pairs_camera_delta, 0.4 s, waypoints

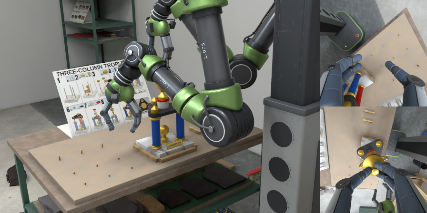R 2 -161 1357, 10 96 28, 76 11 -64, 4, tips 0 -11 145, 12 9 147, -12 11 146. L -118 61 1219, 4 95 32, -98 -2 18, 53, tips 0 36 146, 12 -35 147, -12 -34 147. Base. Camera 638, -4 -95 -32

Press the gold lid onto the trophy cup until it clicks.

R: position x=+0 y=+11 z=+4 rotation rx=-0.3 ry=+0.1 rz=-0.4 grip=-4 thumb thumb_x=+0 thumb_y=+10 thumb_z=-4 index index_x=+0 index_y=-9 index_z=-4 middle middle_x=+0 middle_y=-13 middle_z=-6 | L: position x=+0 y=+0 z=+0 rotation rx=+0.1 ry=-0.1 rz=+0.2 grip=+1 thumb thumb_x=+0 thumb_y=+1 thumb_z=+0 index index_x=+0 index_y=-1 index_z=+0 middle middle_x=+0 middle_y=+0 middle_z=+0 | base forward=+0 left=+0 turn_left=+0.0
